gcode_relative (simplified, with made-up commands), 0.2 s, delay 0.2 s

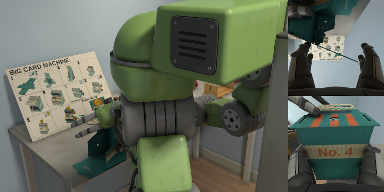R 556 -45 882, 0 100 1, 100 0 0, 111, tips 18 -66 148, 18 61 149, -18 61 149, -18 -65 148. L 529 20 982, 84 0 -54, 1 100 0, 126, tips 18 74 147, 18 -73 147, -18 -74 146, -18 74 146. Base. Camera -232 519 1426, 67 -64 -37, -70 -72 -3

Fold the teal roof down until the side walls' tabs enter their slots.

T1 G91 G1 X0.0 Y0.0 Z0.0 A0.0 B0.0 C0.0 S96.9
T2 G91 G1 X5.8 Y0.2 Z-4.0 A-0.2 B12.0 C-0.1 S126.1
T2 M100 (index) 0.0 -1.3 -0.5
